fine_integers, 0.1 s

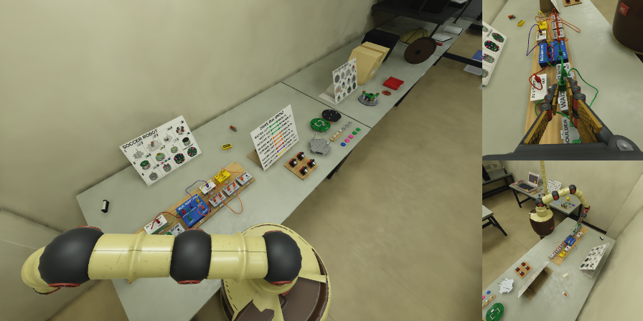R 500 338 171, -1 -77 -64, -99 10 -10, 15. Base. Camera 32 149 1075, 44 -42 -79, -69 -72 1
49959,33796,17113,15900,-18344,8444,1469,0,0,0

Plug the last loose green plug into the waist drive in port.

49056,34141,13074,15791,-17233,7971,0,-3,20,3
